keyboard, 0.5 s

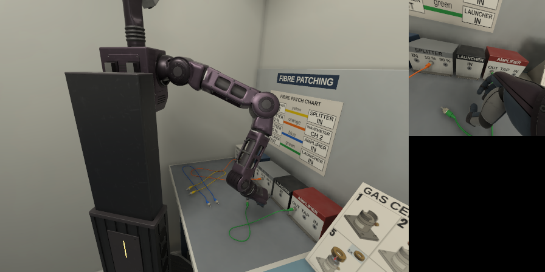R 218 504 639, 1 88 48, 100 1 -5, 13, tips 14 22 90, 14 58 91, 6 36 62, -9 34 55, -18 33 50. Base. Camera 576, 0 34 94, 100 -1 0

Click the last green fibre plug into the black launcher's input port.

> a12 f42 w26 q7
